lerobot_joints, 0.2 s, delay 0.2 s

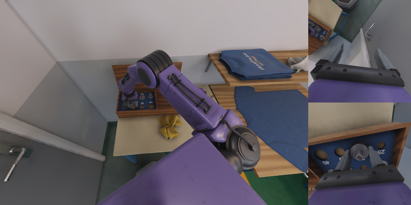R joints 115 -13 4 74 16 -47 50, 572 -129 97, 0 0 -100, 45 89 0, 53. L joints 157 -15 -45 65 78 -135 18, 471 351 616, 0 0 -100, 0 100 0, 94. Torso joints 824. Base. Head -31 54. Camera 113 -38 740, 50 -30 -81, -52 -85 0
{"right_j1.pos": 114.9, "right_j2.pos": -13.3, "right_j3.pos": 3.8, "right_j4.pos": 73.8, "right_j5.pos": 16.0, "right_j6.pos": -47.1, "right_j7.pos": 49.8, "right_grip.pos": 57, "left_j1.pos": 157.4, "left_j2.pos": -14.6, "left_j3.pos": -45.3, "left_j4.pos": 65.0, "left_j5.pos": 77.7, "left_j6.pos": -135.3, "left_j7.pos": 17.9, "left_grip.pos": 100, "t1.pos": 823.8, "forward.pos": 0.0, "left.pos": 0.0, "turn_left.pos": 0.0, "pan.pos": -31.4, "tilt.pos": 54.3}

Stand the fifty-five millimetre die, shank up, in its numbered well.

{"right_j1.pos": 112.4, "right_j2.pos": -14.1, "right_j3.pos": 2.9, "right_j4.pos": 72.3, "right_j5.pos": 15.4, "right_j6.pos": -45.8, "right_j7.pos": 50.1, "right_grip.pos": 46, "left_j1.pos": 157.5, "left_j2.pos": -14.7, "left_j3.pos": -45.3, "left_j4.pos": 65.1, "left_j5.pos": 77.7, "left_j6.pos": -135.2, "left_j7.pos": 17.9, "left_grip.pos": 100, "t1.pos": 823.9, "forward.pos": 0.0, "left.pos": 0.0, "turn_left.pos": 0.0, "pan.pos": -31.3, "tilt.pos": 54.3}
